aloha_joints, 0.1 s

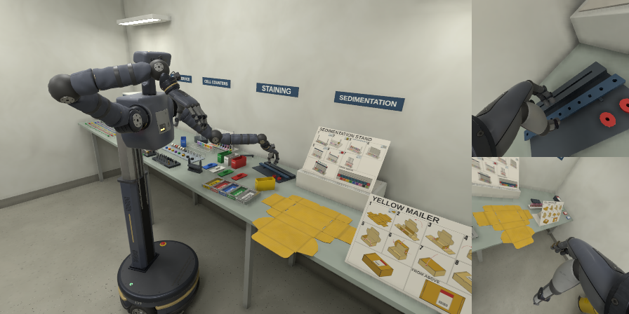R joints 9 120 20 118 109 -69 37, 425 -331 533, 0 0 -100, 100 0 0, 96, tips 15 -12 123, 21 106 124, 4 106 125, -13 107 122, -28 104 102. L joints 42 21 6 46 -9 -59 35, 662 520 71, 0 0 -100, -67 -75 0, 32, tips 15 -23 124, 24 -71 125, 6 -71 125, -10 -40 66, -21 -39 60. Torso joints 815. Base. Camera 836 -1223 777, -23 90 -36, 97 26 2
[0.733, 0.373, 0.106, 0.800, -0.154, -1.034, 0.605, 0.34, 0.015, -0.023, 0.124, 0.024, -0.071, 0.125, 0.006, -0.071, 0.125, -0.010, -0.040, 0.066, -0.021, -0.039, 0.060, 0.155, 2.091, 0.357, 2.066, 1.902, -1.201, 0.651, 1.00, 0.015, -0.012, 0.123, 0.021, 0.106, 0.124, 0.004, 0.106, 0.125, -0.013, 0.107, 0.122, -0.028, 0.104, 0.102, 0.815, 0.000, 0.000, 0.000]

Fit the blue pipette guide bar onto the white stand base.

[0.736, 0.368, 0.106, 0.733, -0.158, -0.964, 0.622, 0.34, 0.015, -0.023, 0.124, 0.024, -0.070, 0.126, 0.006, -0.070, 0.125, -0.010, -0.040, 0.065, -0.021, -0.039, 0.060, 0.154, 2.092, 0.358, 2.066, 1.902, -1.201, 0.651, 1.00, 0.015, -0.012, 0.123, 0.021, 0.106, 0.124, 0.004, 0.106, 0.125, -0.013, 0.107, 0.122, -0.028, 0.104, 0.102, 0.815, 0.000, 0.000, 0.000]
